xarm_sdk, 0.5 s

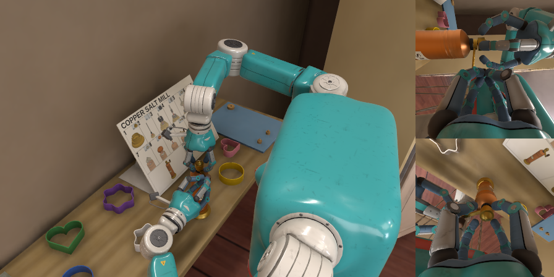R 336 -61 1025, 1 0 -100, -37 -93 0, 37, tips 0 -25 123, 25 0 123, 0 25 123, -25 0 123. L 302 -5 1020, -17 -98 9, 70 -5 71, 6, tips 0 10 123, 10 0 124, 0 -10 123, -9 0 123. Base. Camera 56 627 1697, 28 -74 -62, -93 -36 1
right.set_servo_cartesian([336.5, -60.9, 1024.7, 179.9, -0.4, -21.7])
right.set_gripper_position(247)
right.move_thumb(0.0, -25.2, 123.0)
right.move_index(25.1, 0.0, 123.1)
right.move_middle(0.0, 24.8, 123.1)
right.move_ring(-25.0, 0.0, 123.0)
left.set_servo_cartesian([302.0, -4.9, 1019.5, 82.8, 44.4, -14.6])
left.set_gripper_position(43)
left.move_thumb(0.0, 10.0, 122.8)
left.move_index(10.2, 0.0, 123.6)
left.move_middle(0.0, -9.7, 123.2)
left.move_ring(-9.4, 0.0, 123.1)
base.move(0.0, 0.0, 0.0)

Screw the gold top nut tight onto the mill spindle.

right.set_servo_cartesian([335.7, -63.1, 1024.7, 179.7, 0.2, 46.9])
right.move_thumb(0.0, -24.7, 123.1)
right.move_index(25.4, 0.0, 123.4)
right.move_middle(0.0, 24.5, 123.3)
right.move_ring(-24.8, 0.0, 123.5)
left.set_servo_cartesian([302.1, -5.0, 1019.6, 82.8, 44.4, -14.6])
left.set_gripper_position(44)
left.move_index(10.1, 0.0, 123.6)
left.move_middle(0.0, -9.9, 123.3)
left.move_ring(-9.3, 0.0, 123.4)
